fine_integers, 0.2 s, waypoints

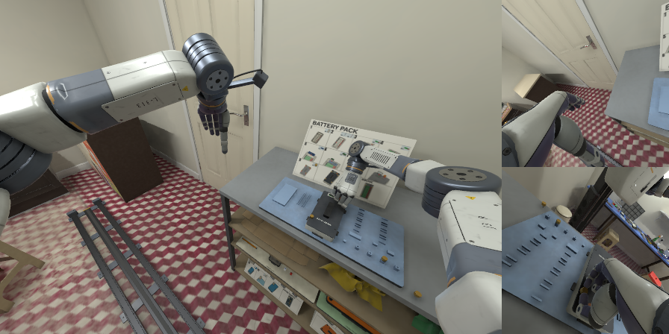R 505 -495 40, 0 0 -100, -64 76 0, 4, tips 17 32 107, 18 58 109, 6 44 74, -10 40 66, -21 39 60. L 589 -39 341, 0 0 -100, -100 0 0, 96, tips 15 12 123, 21 -106 124, 4 -106 125, -13 -107 122, -28 -104 102. Base. Camera 135 -20 562, 79 -18 -58, -23 -97 0
50456,-49495,4023,-10765,29479,18,413,1734,3171,10678,1820,5804,10875,609,4364,7417,-1014,4035,6593,-2107,3931,5968,58873,-3938,34127,-22216,22213,-3,9600,1504,1197,12309,2112,-10565,12424,397,-10619,12530,-1256,-10691,12154,-2816,-10438,10222,0,0,0

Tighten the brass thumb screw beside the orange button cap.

50469,-49545,3985,-10753,29483,14,0,1833,3871,10378,1920,5304,10475,609,4364,7117,-1014,4035,6293,-2107,3931,5768,58892,-3963,34118,-22215,22213,1,9600,1504,1197,12309,2112,-10565,12424,397,-10619,12530,-1257,-10691,12154,-2817,-10438,10222,1,1,0
